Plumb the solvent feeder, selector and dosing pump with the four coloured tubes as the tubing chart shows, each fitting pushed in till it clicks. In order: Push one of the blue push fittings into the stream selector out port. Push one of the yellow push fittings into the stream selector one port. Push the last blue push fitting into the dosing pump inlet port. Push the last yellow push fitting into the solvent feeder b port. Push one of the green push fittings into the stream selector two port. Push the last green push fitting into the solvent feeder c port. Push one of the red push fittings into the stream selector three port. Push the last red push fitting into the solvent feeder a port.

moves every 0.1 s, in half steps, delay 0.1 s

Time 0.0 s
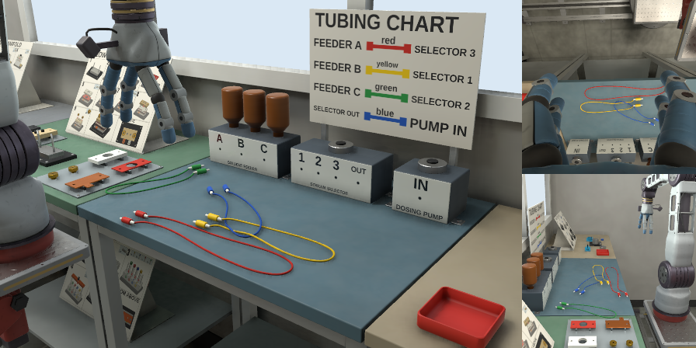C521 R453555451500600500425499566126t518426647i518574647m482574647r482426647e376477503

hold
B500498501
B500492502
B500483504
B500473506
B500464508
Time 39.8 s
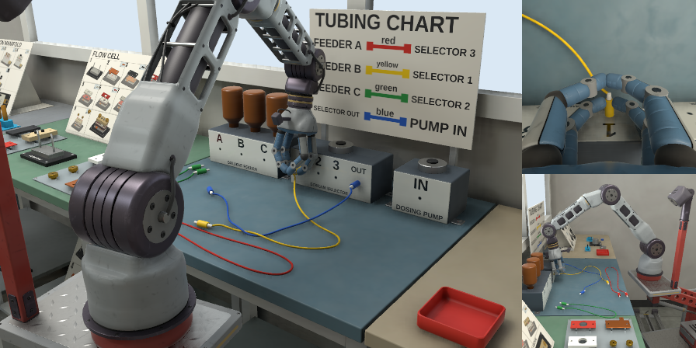C521 R514616561485597483425500566000t518492642i518502640m482511644r482488644e483506502

R497500497
R497500497
hold
hold
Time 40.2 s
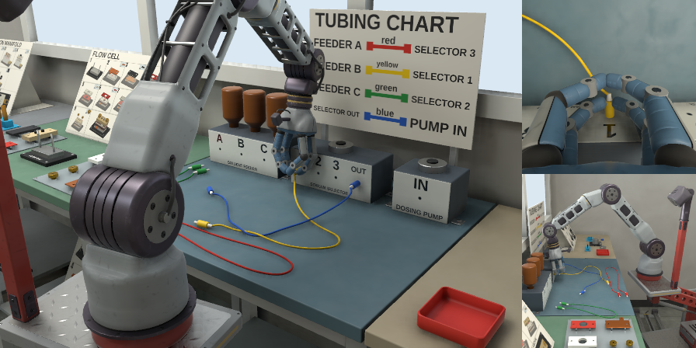C521 R514616561486598484425500566000t518492642i518502640m482511644r482489644e483506501

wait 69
Rt500512493i500483490m500473485r500528484
Rt500502499i500497499m500487495r500513494
Rt500491503i500513505m500504501r500497501
Rt500488504i500518506m500509502r500492502
Ri500516505m500510502r500491502
R497500500m500508502r500492502
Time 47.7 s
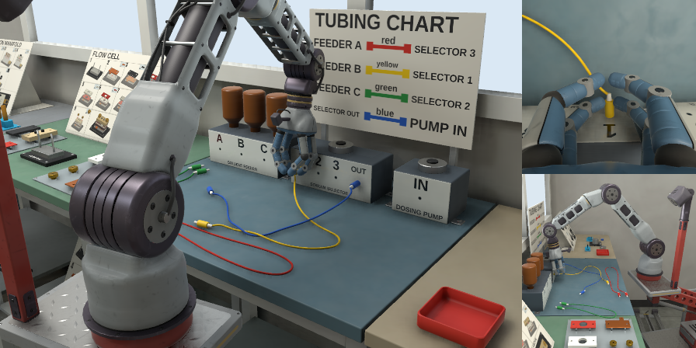C521 R514616561486598484425500566016t518483646i518515645m482516645r482484646e483506501

R496492498m500503501r500497501
R492480494
R481468487500496500500m500499500r500501500
R465462483500488500500
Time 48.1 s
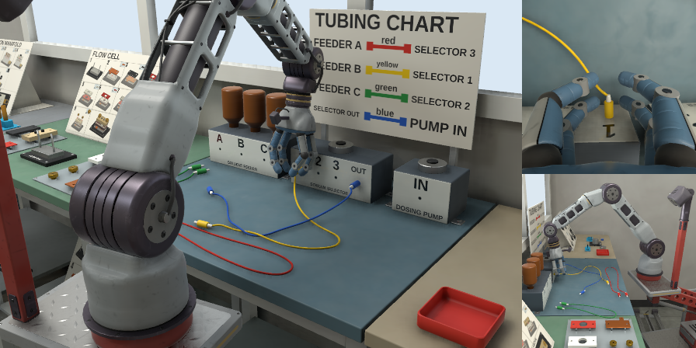C521 R513614560486598484425500566024t518480646i518520647m482521647r482479647e481503499

R444466480500476500500
R426474481500466500500
R413484487500458500500
R408492493502454499500
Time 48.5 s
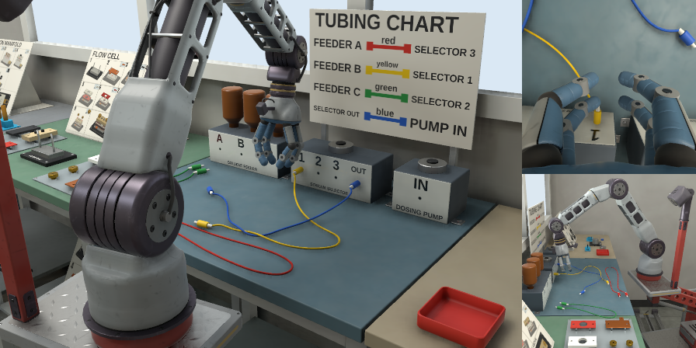C521 R501607556489598482414500551024t518480646i518520647m482520647r482480647e472496494

R408498496500450500500
R409502501500448500500
R410512502500448500500
R413524502500448500500
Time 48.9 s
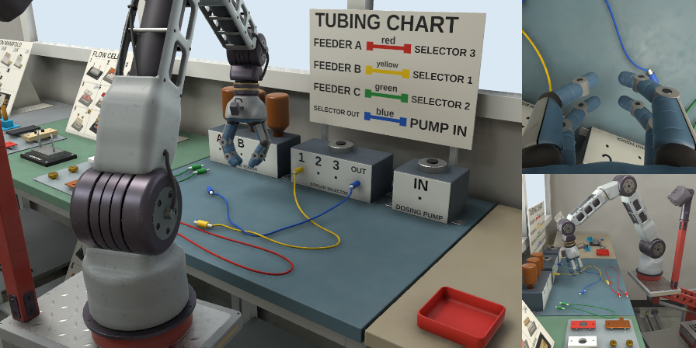C521 R482607555497598480402500518024t518480646i518520647m482520647r482480647e461493492

R424534503500452500500
R439536502500456500500
R456534500501464502500
R469526500501472502500
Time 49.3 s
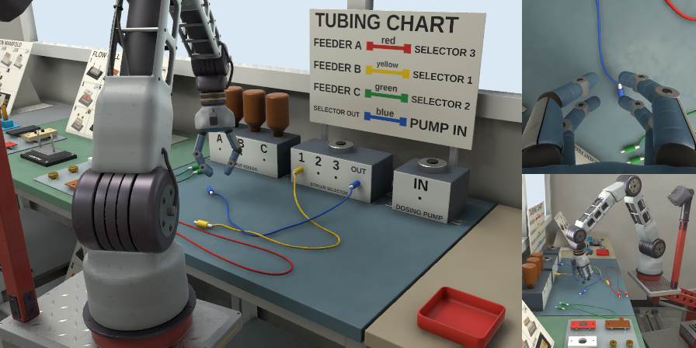C521 R468614555504598480401500485024t518480646i518520647m482520647r482480647e455494495

R482516500501482502500
hold
R498502501
hold
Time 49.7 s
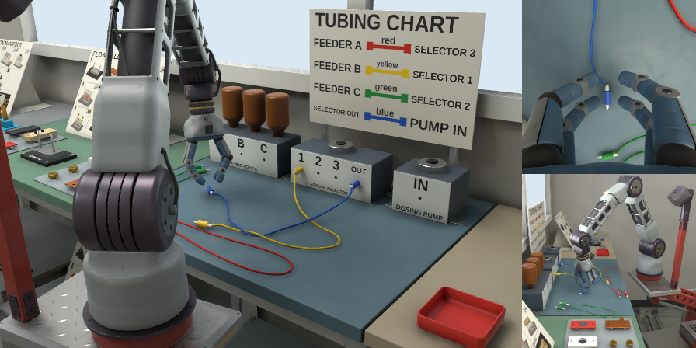C521 R465617555505598481403500474024t518480646i518520647m482520647r482480647e453494495

hold
R504512499t500502500i500498500m500498500r500503500
R507526499499502498500i500497499m500496499r500504499
R507538499t500511496i500484494m500484494r500516494
R504538499t500502500i500498500m500498500r500502500
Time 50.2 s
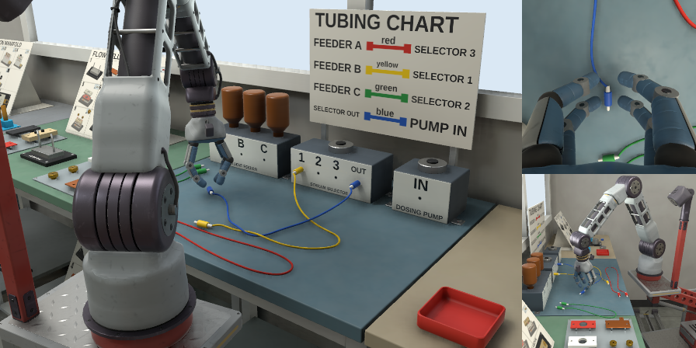C521 R466620555505598480403500475020t518482646i518518646m482518646r482483646e454496498

R503532497t500505499i500493498m500493498r500508498
R502522499t500496502i500506503m500506503r500494503
R500512500t500498501r500495502
Rm500505502r500494502
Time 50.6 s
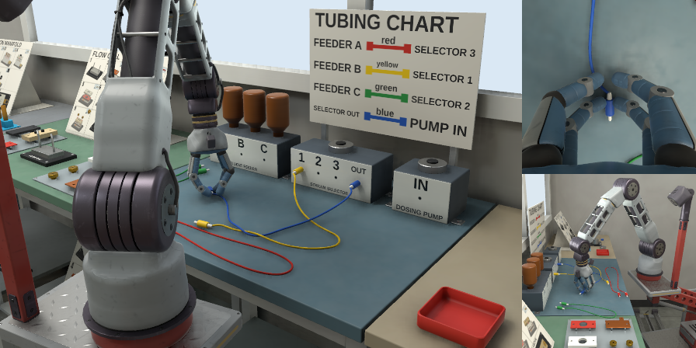C521 R466625555505598480403500475011t518485646i518513645m482514645r482487645e454498500

Rt500501501i500500501r500496502
Rt500504500i500496500r500497501
Rt500505500i500495500m500503501
Rt500505500i500495500
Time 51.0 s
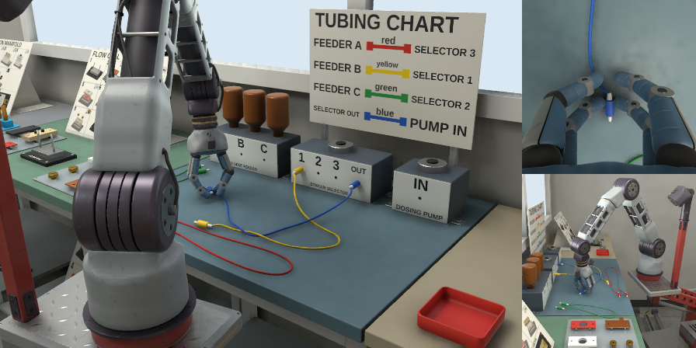C521 R466625555505598481403500475009t518488646i518513647m482514645r482486645e454498500

Rt500505500i500495500
Rt500505500i500495500
Rt500505500i500495500
Rt500500499i500499499r500498501
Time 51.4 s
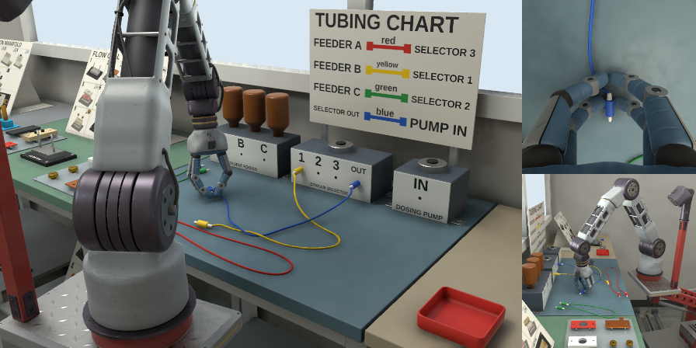C521 R466626555505598481403500475000t518494647i518508647m482514645r482486645e454498500

Rt500506497i500490495m500493498r500508498
Rt500515491i500478487m500480491r500520491
Rt500523486i500467478m500468482r500532482
Rt500524485i500466476m500467480r500533480
hold
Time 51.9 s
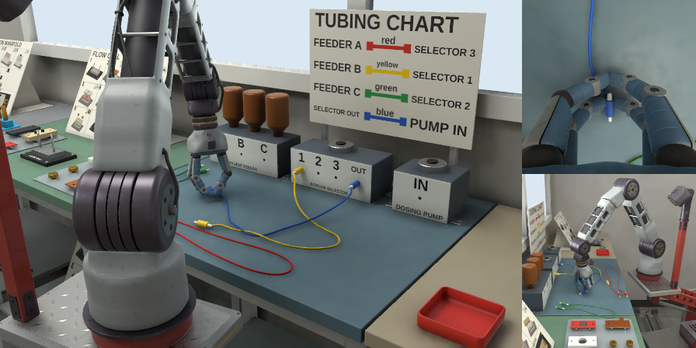C521 R466626555505598481403500475000t518495645i518505645m482512644r482489644e454498500

Rm500468481
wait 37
R500508500
R500512500
R500512500
R500510500
R500500500
R500488500
R500478500
R500472500
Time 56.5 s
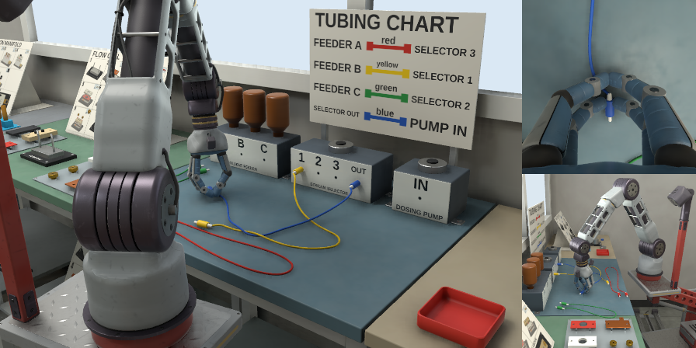C521 R466624555505598480403500475000t518495645i518505645m482512644r482489644e454497499

R500472500
R500474500
R500484500
hold
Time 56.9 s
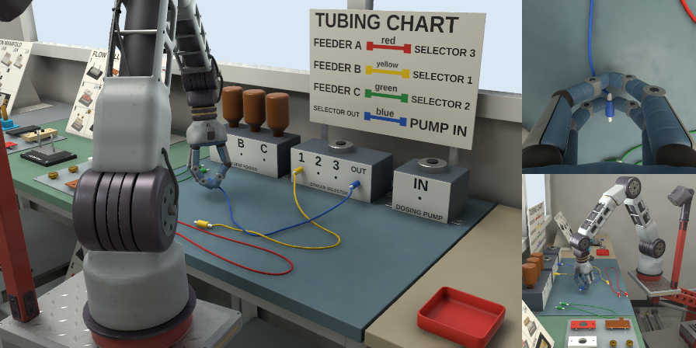C521 R466619555505598480403500475000t518495645i518505645m482512644r482489644e454495497

hold
hold
R512482495
R525466487
R548452473501504502500
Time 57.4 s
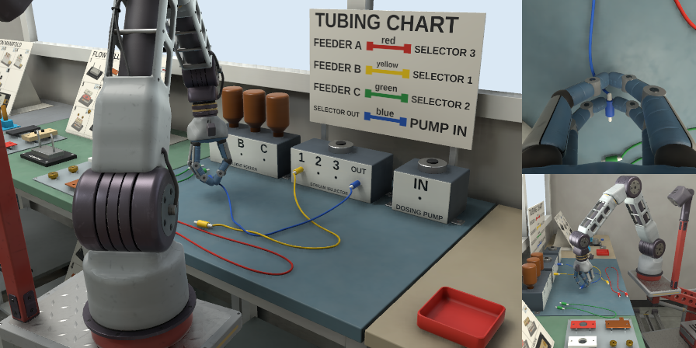C521 R469615554505598480403500475000t518495645i518505645m482512644r482489644e455494494

R566456460500510500500
R585464449500516500500
R593478446500522500500
R594490441500526500500
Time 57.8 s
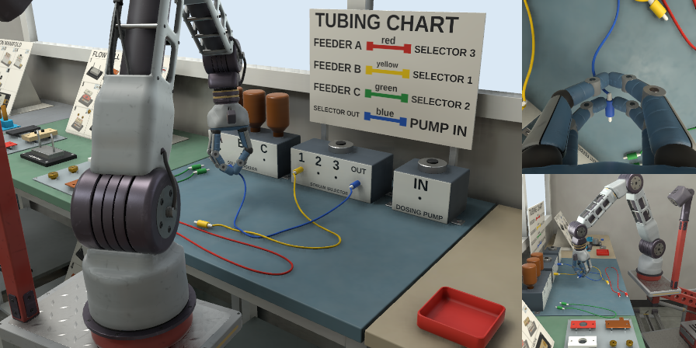C521 R484608545503598481401500485000t518495645i518505645m482511644r482489644e461489485

R593498440499528498500
R596502440499528498500
R596504440499528498500
R596504440500528500500
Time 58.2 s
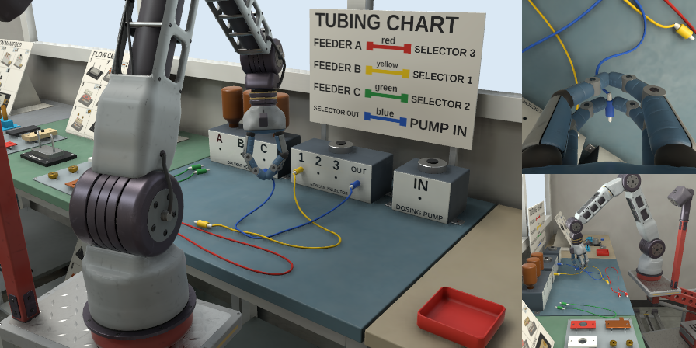C521 R503608533499598480400500505000t518495645i518505645m482511644r482489644e469488480

R596504440499530498500
R596504440499530498500
R593504440499530498500
R595504439500528500500
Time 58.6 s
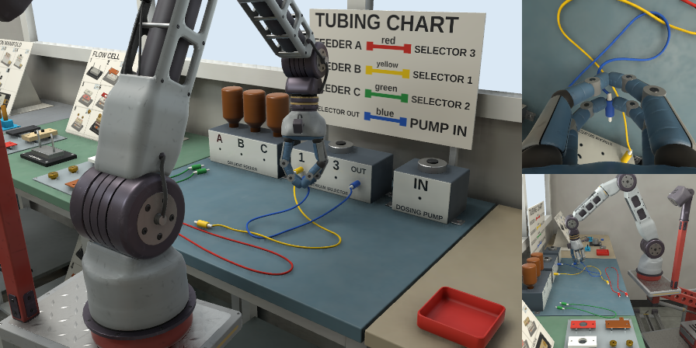C521 R523609521494598481403500526000t518495645i518505645m482511644r482489644e478489476

R595504439500528500500
R596504440499528498500
R596506443499530498500
R599510450499530498500
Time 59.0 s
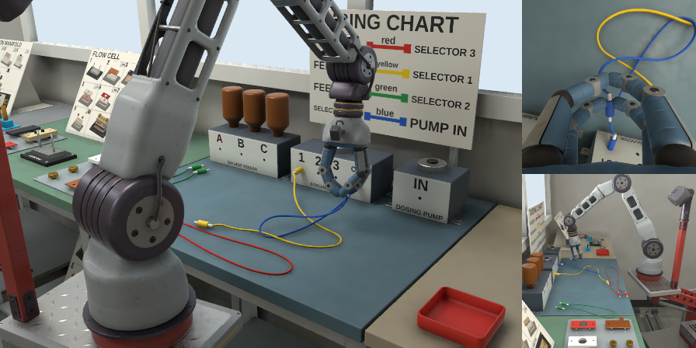C521 R542610509490598482411499545000t518495645i518505645m482511644r482489644e489492472

R601512459499528498500
R600518476499526498500
R593522492500524497500
R572524508502520499500
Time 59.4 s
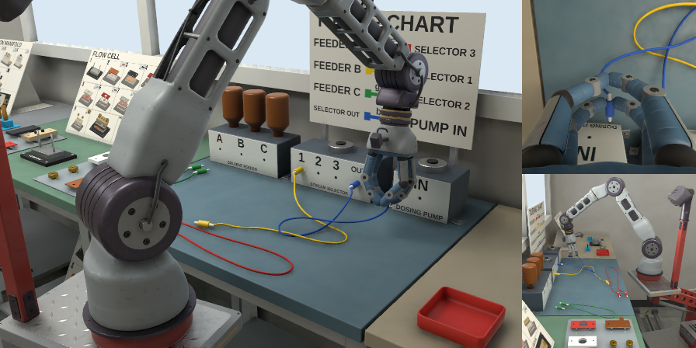C521 R562614504488598484421500561000t518495645i518505645m482511644r482489644e503499472

R547518513500514500500
R523510512
hold
hold
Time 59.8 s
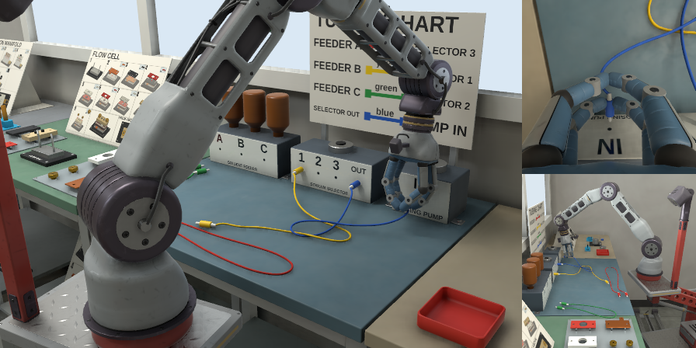C521 R568616506486598485425500566000t518495645i518505645m482511644r482489644e508504474

hold
R500500500
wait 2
R507500505
R511502509500500497500
R512502511
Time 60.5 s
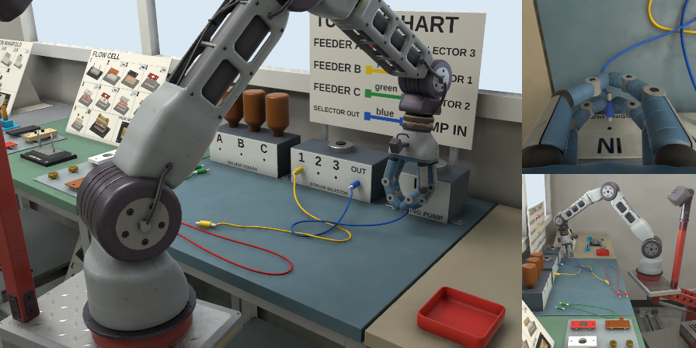C521 R569616506487598485425500566000t518495645i518505645m482511644r482489644e508505475

R508500509
R508500509
R508500509
R508500509
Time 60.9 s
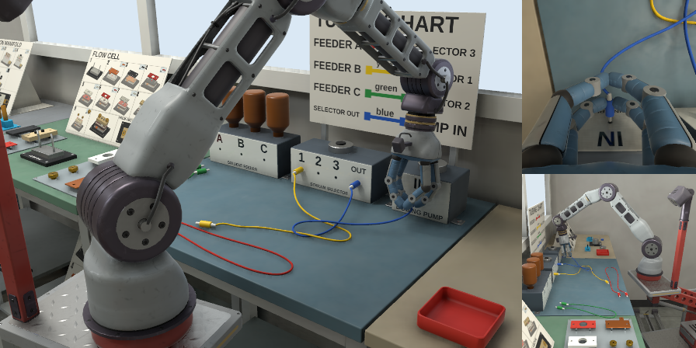C521 R571616508488598485425501566000t518495645i518505645m482511644r482489644e509506476

R508500509
R509500511
R510500512
R510498512
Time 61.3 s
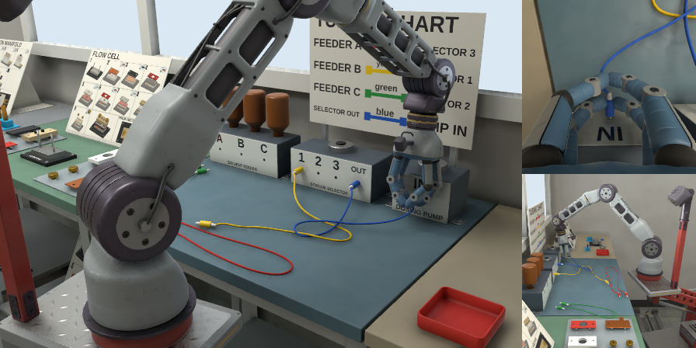C521 R572616510487598485425501566000t518495645i518505645m482511644r482489644e510507477

R512498514
hold
hold
R501500502
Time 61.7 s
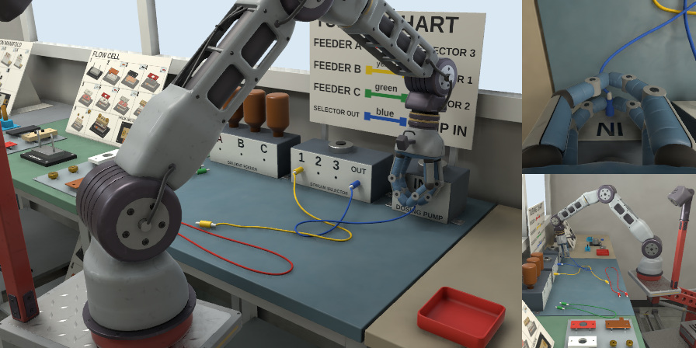C521 R573616511487598484425501566000t518495645i518505645m482511644r482489644e511508477

R497500497
R497500497
hold
hold
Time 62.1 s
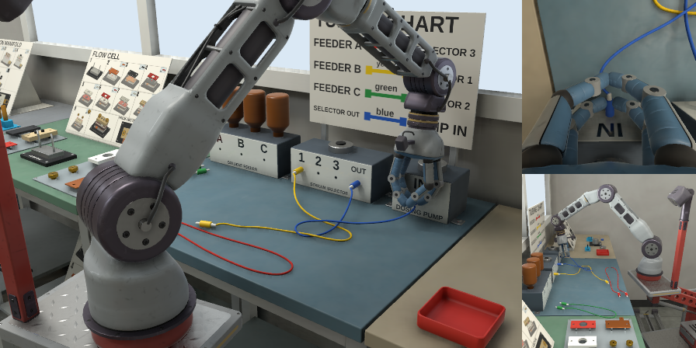C521 R572616510488598485425501566000t518495645i518505645m482511644r482489644e510507477

Rt500520487i500471480m500471484r500529483
Rt500507495i500487491m500485493r500515493
Rt500491501i500507500m500502501r500498501
Rt500485502i500515502m500508502r500491502
Rm500509502r500490502
Rm500509502r500491502
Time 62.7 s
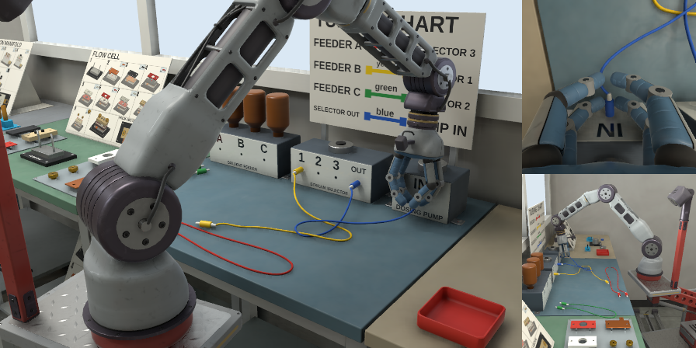C521 R572616510488598485425501566017t518482646i518516646m482517646r482483646e510507477

Rm500503501r500497501
hold
R496490495
R489474491m500499500r500501500
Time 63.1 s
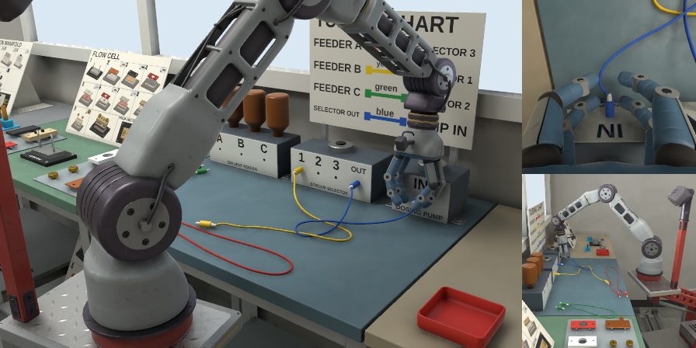C521 R572616510488598485425501566023t518480647i518520647m482521647r482479647e510507476

R469462485501494502500
R442460484501484502500
R415466486500472500500
R398478494498460501500
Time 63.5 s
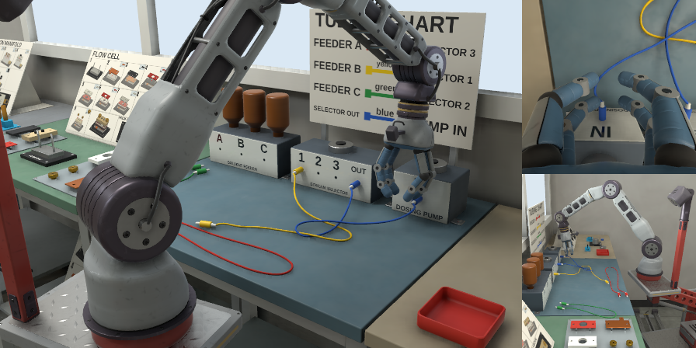C521 R561608507489598484418500558023t518480647i518520647m482520647r482480647e500498472

R391490500498448501500
R386496504498440501500
R385496506500436500500
R386498510500434500500
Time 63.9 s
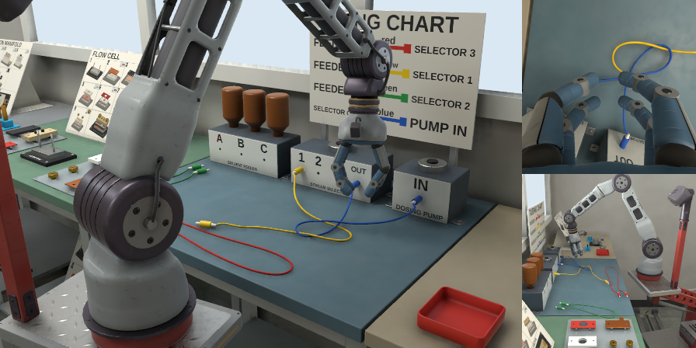C521 R539607507496598481402500521023t518480647i518520647m482520647r482480647e484489469

R386500510498434501500
R386500510498436501500
R387500509498436501500
R387500509501434502500
